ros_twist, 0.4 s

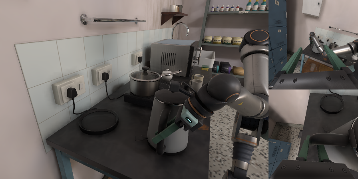R 519 -498 119, 8 -61 -79, -100 -4 -7, 23. L 376 62 342, 26 -96 -7, -91 -27 32, 80. Camera 887 -408 436, -83 -39 -40, -43 90 1

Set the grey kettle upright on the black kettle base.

right_twist: {linear: {x: -0.009, y: -0.069, z: 0.118}, angular: {x: 0.00, y: 0.01, z: 0.23}}
right_gripper: {position: 0.000}
left_twist: {linear: {x: 0.000, y: 0.000, z: 0.000}, angular: {x: 0.00, y: 0.00, z: 0.00}}
left_gripper: {position: 0.080}
